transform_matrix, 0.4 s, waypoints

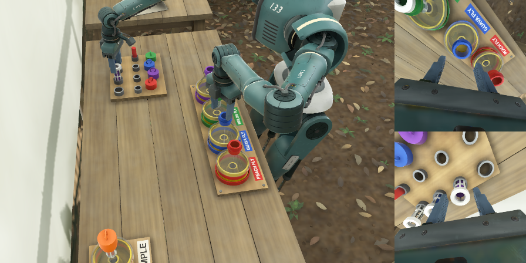R 635 -220 98, 1 0 -100, 34 94 0, 53. L 303 189 178, 1 0 -100, -49 87 0, 59. Base. Camera 541 1125 1053, -12 -69 -71, -99 17 0
right matrix: -0.939 0.344 0.010 0.635 0.344 0.939 -0.005 -0.220 -0.011 -0.001 -1.000 0.098; gripper: 0.053
left matrix: -0.871 -0.491 0.005 0.303 -0.491 0.871 -0.001 0.189 -0.004 -0.003 -1.000 0.178; gripper: 0.059
base: 0.000 0.000 0.000

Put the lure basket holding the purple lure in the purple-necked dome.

right matrix: -0.939 0.345 0.012 0.636 0.345 0.939 -0.003 -0.221 -0.012 0.001 -1.000 0.098; gripper: 0.036
left matrix: -0.872 -0.489 0.005 0.302 -0.489 0.872 -0.001 0.189 -0.004 -0.003 -1.000 0.178
